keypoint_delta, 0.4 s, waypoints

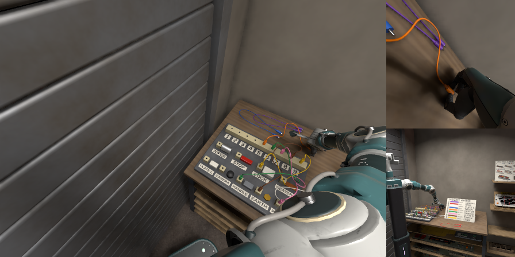R 617 745 425, 25 95 -21, 66 -1 75, 2, tips 17 34 107, 18 59 108, 6 43 74, -10 40 66, -21 39 60. Base. Head -25 52. Camera 1593, 0 79 62, 100 0 0

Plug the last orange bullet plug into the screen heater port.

R498503499503499503497500496t502516490i503484490m500500497r500500497l500500497 B500500500 E500500
